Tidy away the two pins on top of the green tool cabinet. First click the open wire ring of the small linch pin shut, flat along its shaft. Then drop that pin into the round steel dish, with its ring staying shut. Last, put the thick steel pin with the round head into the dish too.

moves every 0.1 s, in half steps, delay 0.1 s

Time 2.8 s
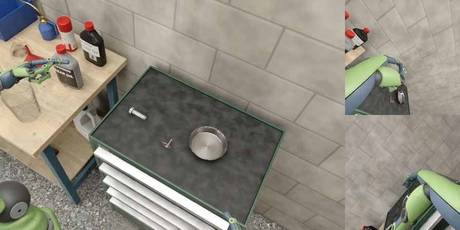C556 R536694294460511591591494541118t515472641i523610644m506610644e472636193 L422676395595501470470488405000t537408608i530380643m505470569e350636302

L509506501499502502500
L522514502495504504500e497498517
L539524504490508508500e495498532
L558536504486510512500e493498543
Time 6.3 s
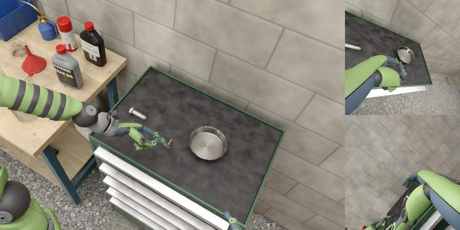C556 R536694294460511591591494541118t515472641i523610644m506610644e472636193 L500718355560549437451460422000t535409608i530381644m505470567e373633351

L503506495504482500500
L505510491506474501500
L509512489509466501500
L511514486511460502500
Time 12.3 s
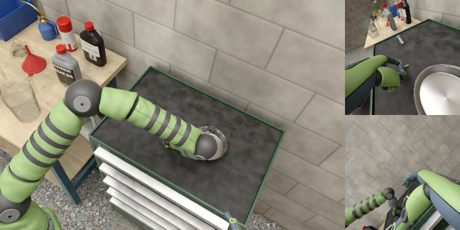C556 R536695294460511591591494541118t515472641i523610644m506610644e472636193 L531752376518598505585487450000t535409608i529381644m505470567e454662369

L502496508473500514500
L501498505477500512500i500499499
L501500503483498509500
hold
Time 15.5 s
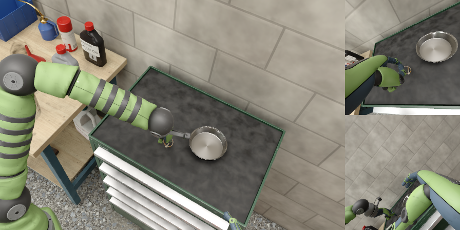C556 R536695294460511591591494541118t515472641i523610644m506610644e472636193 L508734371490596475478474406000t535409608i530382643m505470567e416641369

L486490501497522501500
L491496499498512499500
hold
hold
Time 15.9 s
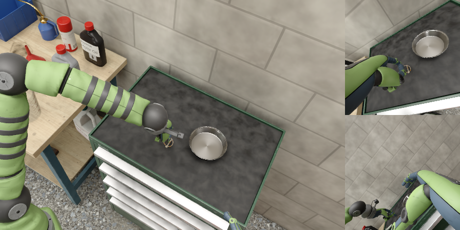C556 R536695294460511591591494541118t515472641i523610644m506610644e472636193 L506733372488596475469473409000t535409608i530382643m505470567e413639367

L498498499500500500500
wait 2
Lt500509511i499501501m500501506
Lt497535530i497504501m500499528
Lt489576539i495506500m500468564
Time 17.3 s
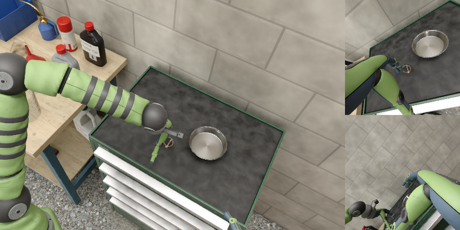C556 R536695294460511591591494541118t515472641i523610644m506610644e472636193 L506733372488596475469473409118t516526641i523390644m506390644e413640367

L501498505494502503500t499488504i500512500m500512500
L506500510488504505500t500486501i500512500m500512500
L507502516485504505500t500490500i500512500m500512500
L509504517483506506500t500493499i500512500m500512500
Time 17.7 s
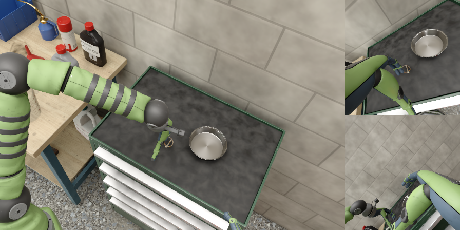C556 R536695294460511591591494541118t515472641i523610644m506610644e472636193 L507733373485594470468467411091t515511646i523405644m506406644e414641370

L509504517483506506500i500505500m500505500
L509502517483506506500t500502497i500505500m500504500
L509502517483506506500t500500497
L509502517483506506500t500493503i500507500m500504500
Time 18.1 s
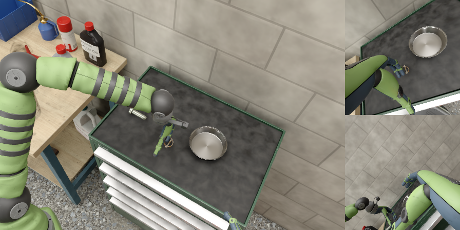C556 R536695294460511591591494541118t515472641i523610644m506610644e472636193 L509734376480590461466456417082t515510643i523413644m506413644e417645374

L509504517481506505500t500501500i500501500m500501500
L509504517482506508500t500500499
L509504517482506508500
L509504517483506506500
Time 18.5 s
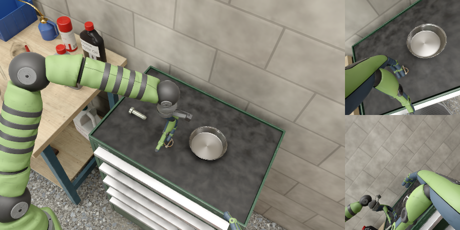C556 R536695294460511591591494541118t515472641i523610644m506610644e472636193 L510734379475584451465445424080t515509644i523414644m506414644e420650379

L507504516483506506500t500498500
L507504516483506506500t500497500
L508506514483506506500
L507510511488504505500i500502500m500501500
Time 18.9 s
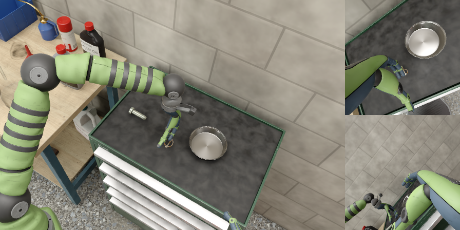C556 R536695294460511591591494541118t515472641i523610644m506610644e472636193 L512735381470577444464436432077t515506644i523414644m506414644e424656384

L505514508491502504500t500498500i500499500m500499500
L505516508t500499500i500499500m500499500
L506518510i500499500
L506518513
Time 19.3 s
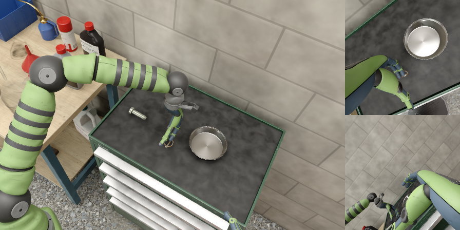C556 R536695294460511591591494541118t515472641i523610644m506610644e472636193 L513738383468574441465433435075t515504644i523414644m506414644e427660387

L506520513m500501500
L504522509
L502522508
L501520505
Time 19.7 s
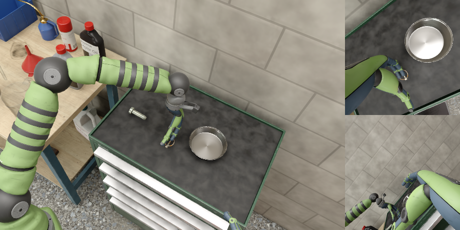C556 R536695294460511591591494541118t515472641i523610644m506610644e472636193 L514742385468574441465433435075t515504644i523414644m506414644e428662388

L501520503
L500518500m500499500
L499518497
L498518496
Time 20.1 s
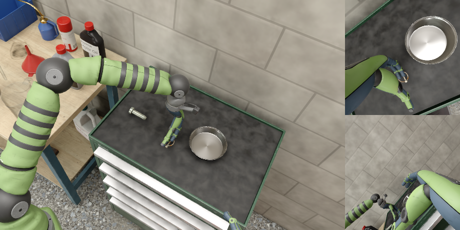C556 R536694294460511591591494541118t515472641i523610644m506610644e472635193 L514745386469575441465434434071t515504644i522417643m506418643e429663389

L498518496i501495501m500494502
L498510496m500493502
L496504495i501493501m500491502
L496498495i502492500m500490502
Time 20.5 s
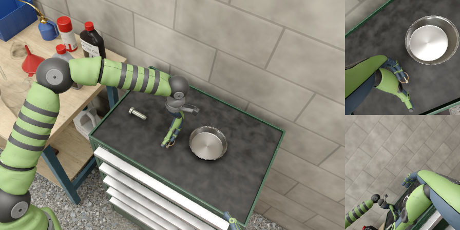C556 R536695294460511591591494541118t515472641i523610644m506610644e472636193 L514745386469575442465434433070t515504644i522418644m506419643e429663389

L496492495i502492500m500490502
L498484496i502492500m500490502
L498478496m500492501
L498472496
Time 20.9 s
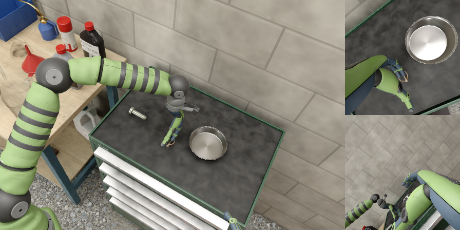C556 R537695294460511591591494541118t515472641i523610644m506610644e472636193 L514744386468575441465434434078t515504644i524411644m506410645e429663389

L497472498i499502500m500503499
L497480498i499504500m500506499
L498490499i499505500
hold
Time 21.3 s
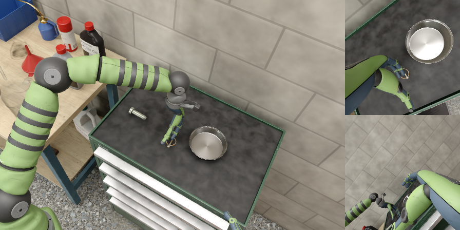C556 R536694294460511591591494541118t515472641i523610644m506610644e472636193 L514740386468574441465433435076t515504644i523413644m506413644e428662388

hold
hold
L497498498503496499500t500494501i500505500m500506500
L496498500505490499500t500489502i500511500m500511500
L492496502510480499500t500488502i500512500m500512500
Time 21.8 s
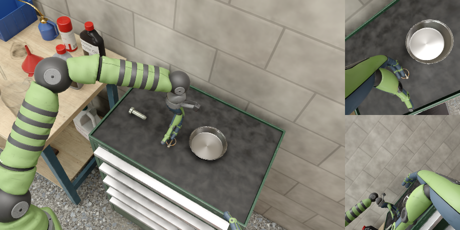C556 R536695294460511591591494541118t515472641i523610644m506610644e472636193 L514740386470575441466434433065t515499645i523419644m506419644e428661388

L491496504514472499500t500488501i500512500m500512500
L490496506518466501500t500489501i500513500m500512500
L491496504521462501500t500489501i500513500m500512500
L488496505521460501500t500488500i500513500m500512500
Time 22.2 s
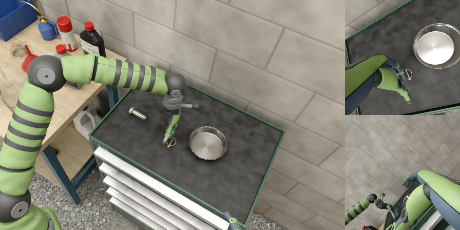C556 R536694294460511591591494541118t515472641i523610644m506610644e472636193 L513740387479580443478439424039t515486647i523433644m506432644e426658385

L489496503521462501500t500497500i499503499m500501499
L489496503519462499500t500484500i498509496m500505498
L489498503521462501500t500498500i500502500m500504500
L489498503521460501500t500493500i500504499m500503499
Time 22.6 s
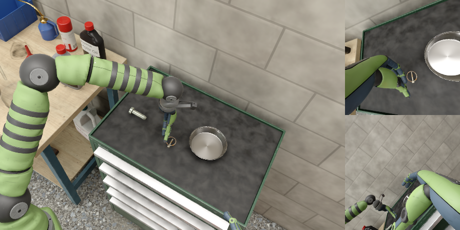C556 R536695294460511591591494541118t515472641i523610644m506610644e472636193 L512740388493587451500451413014t515472647i522445642m506441643e423652380

L489496503521460501500t501481498i499511497m500507498
L489496503519460499500t500498500i500500501m500501500
L491496504519462499500t500506499i501496502
L492498502520462502500
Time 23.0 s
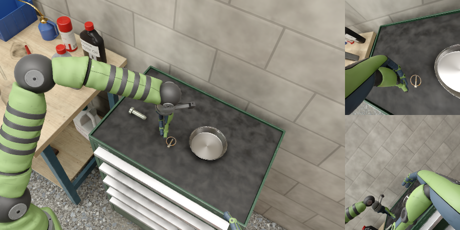C556 R536695294460511591591494541118t515472641i523610644m506610644e472636193 L511740390504592461522461411008t515468647i522446643m506444643e423648376

L492498502520462502500t500507500m500499501
L491500499520462502500
L490498501519464499500
L493498500514472499500
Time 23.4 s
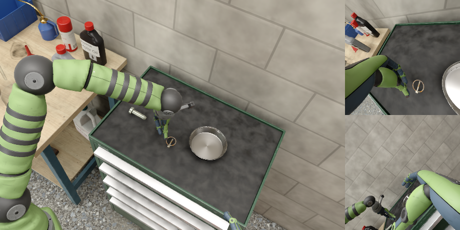C556 R536695294460511591591494541118t515472641i523610644m506610644e472636193 L511741391511596474543472414017t515475647i523443644m506443644e425647374

L496498500510480499500
hold
L497498498502496501500
L498498499
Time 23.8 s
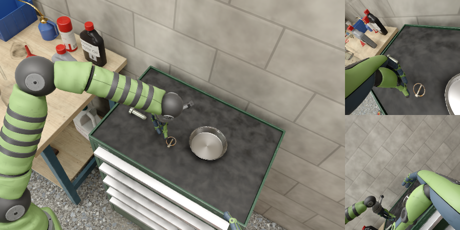C556 R536695294460511591591494541118t515472641i523610644m506610644e472636193 L510741392513597479551476417017t515475647i523443644m506443644e425647373

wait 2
L502504501
L509512505
L519526511
L527536513500498500500
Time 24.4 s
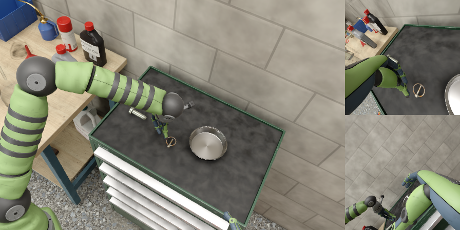C556 R536694294460511591591494541118t515472641i523610644m506610644e472636193 L511742392513597479551476417017t515475647i523443644m506443644e427649374

L527542513
L520542509
L510536506
L503530502
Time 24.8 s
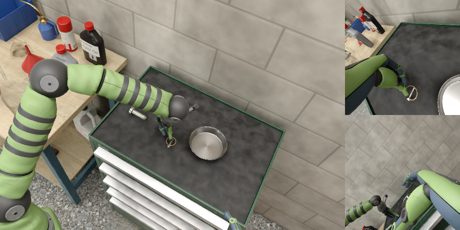C556 R536695294460511591591494541118t515472641i523610644m506610644e472636193 L516750395513597479551475418017t515475647i523443644m506443644e433653377

L500522500
L498516499
hold
hold
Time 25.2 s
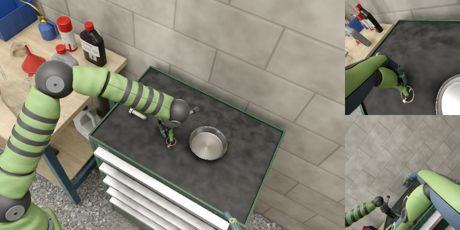C556 R536695294460511591591494541118t515472641i523610644m506610644e472636193 L516754395513597479551476418017t515475647i523443644m506443644e434655378

hold
Lt500497500i500503500m500503500
L498500499t500495500i500505500m500505500
L498502499i500505500m500505500
Lt500495500i500505500m500505500
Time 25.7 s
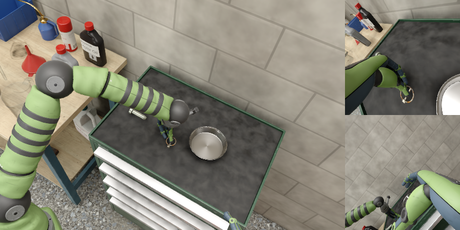C556 R536695294460511591591494541118t515472641i523610644m506610644e472636193 L516754395513597479551475418012t515473647i523446644m506447644e434655378

Li500505500m500505500
Li500505500m500505500
Lt500495500i500505500m500505500
Li500501500m500500499
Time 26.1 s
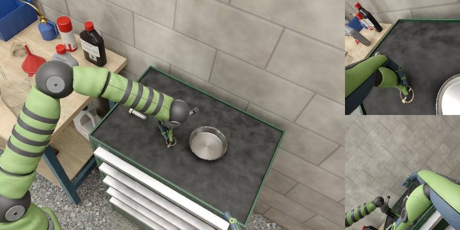C556 R536695294460511591591494541118t515472641i523610644m506610644e472636193 L516754395513597479551475418005t515473646i524452644m506453644e434655378

L497496498
L497488498
L497472498t500495499
L499454497t500501500i499502500
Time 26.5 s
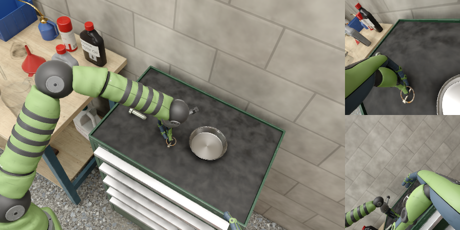C556 R536695294460511591591494541118t515472641i523610644m506610644e472636193 L516753395513597479551476418003t515469646i524452644m506451643e433654378

L499434497t500498500i499504498m500501500
L499422497t501495500i498506497m500503499
L498426499t501490500i499506497
L498440499i499504498
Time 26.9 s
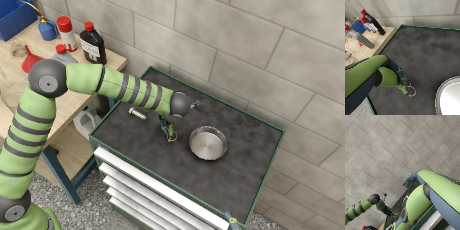C556 R536694294460511591591494541118t515472641i523610644m506610644e472636193 L516741395513597479551476418000t515468646i523454643m506452643e430650375

L498464499t501491499i499505498m500503498
Lm500504498
hold
Lt501493500
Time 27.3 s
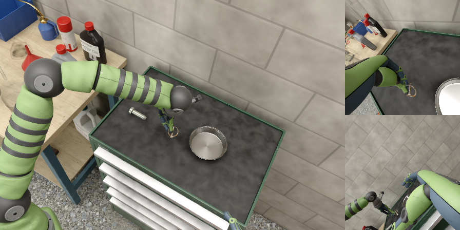C556 R536695294460511591591494541118t515472641i523610644m506610644e472636193 L516737395513597479551476418000t515467646i523454643m506452643e430649374

hold
L501498498
L514498496500504500500
L530498492500508500500
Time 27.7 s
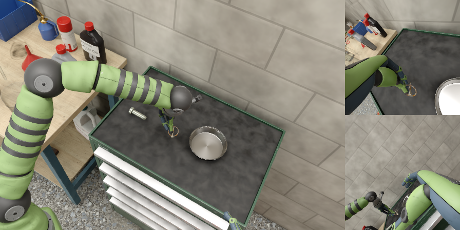C556 R536695294460511591591494541118t515472641i523610644m506610644e472636193 L517736395513597479551476418000t515466646i523454643m506452643e430650374

L561498487500514500500
L587498482500520500500
L607498480501524498500
L615498477501526498500
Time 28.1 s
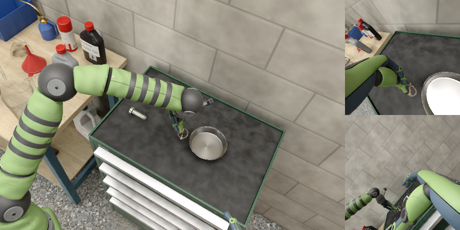C556 R536695294460511591591494541118t515472641i523610644m506610644e472636193 L530736392510597478542475413000t515466646i523454643m506452643e441656375

L618498477501528498500
L618498477501528498500
L608506478501526498500
L592514482501520498500
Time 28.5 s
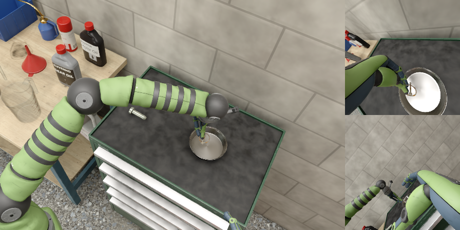C556 R536695294460511591591494541118t515472641i523610644m506610644e472635193 L551737389506597476527476407000t515466646i523454643m506452643e457667371

L561532487501514498500
L535546493501508498500
L514554496
L503552499
